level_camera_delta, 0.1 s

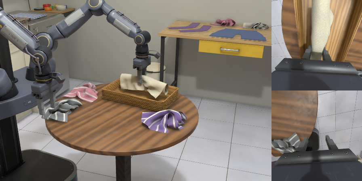R -360 599 1228, 0 100 0, -40 0 -91, 62. L 33 638 1658, -1 100 0, -50 -1 -86, 34. Camera 731, 0 39 92, 100 0 0

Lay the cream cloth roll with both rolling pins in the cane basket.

R500500500 L500490500501498500490
